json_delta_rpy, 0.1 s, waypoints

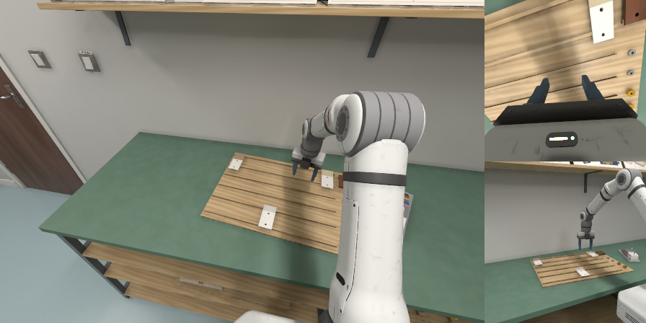R 651 41 109, 7 -2 -100, -29 -96 0, 65. Base. Camera 7 166 698, 75 15 -65, 19 -98 0

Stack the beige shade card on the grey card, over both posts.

{"arm": {"position": {"x": 21.5, "y": 60.2, "z": -3.1}, "rotation": {"roll": 0.2, "pitch": -0.3, "yaw": 0.4}}, "base": {"forward": 0.4, "left": 0.0, "turn_left": 0.0}}
